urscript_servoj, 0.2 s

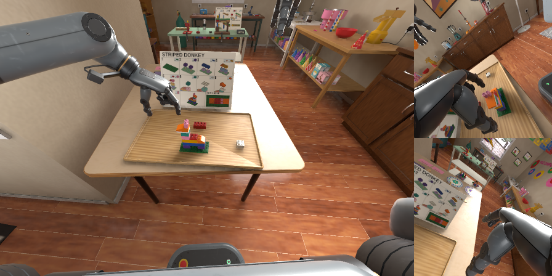R joints 109 65 -66 62 -102 95 -145, 644 -242 1152, 0 0 -100, 95 -30 0, 96, tips 17 -13 122, 29 106 123, 6 107 125, -18 107 121. L joints 96 80 -76 110 135 -63 -41, 518 122 948, 0 -4 -100, -7 100 -4, 54, tips 17 2 123, 28 -94 125, 6 -43 75, -13 -40 66. Torso joints 468. Base. Camera 130 -4 1223, 68 -3 -73, -5 -100 0
servoj([1.8990, 1.1400, -1.1458, 1.0792, -1.7752, 1.6535, -2.5257]) # right
rq_move(0) # right
set_thumb([0.017, -0.013, 0.122]) # right
set_index([0.029, 0.106, 0.123]) # right
set_middle([0.006, 0.107, 0.125]) # right
set_ring([-0.018, 0.107, 0.121]) # right
servoj([1.6764, 1.4045, -1.3267, 1.9136, 2.3639, -1.0970, -0.7140]) # left
rq_move(112) # left
set_thumb([0.017, 0.002, 0.123]) # left
set_index([0.028, -0.094, 0.125]) # left
set_middle([0.006, -0.043, 0.075]) # left
set_ring([-0.013, -0.040, 0.066]) # left
set_torso([0.468])
set_base([0.000, 0.000, 0.0000])

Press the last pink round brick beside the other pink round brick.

servoj([1.8954, 1.1428, -1.1460, 1.0842, -1.7750, 1.6508, -2.5238]) # right
servoj([1.6481, 1.5058, -1.3072, 1.9223, 2.4113, -1.1635, -0.7906]) # left
rq_move(110) # left
set_torso([0.470])
set_base([0.000, 0.000, 0.0003])
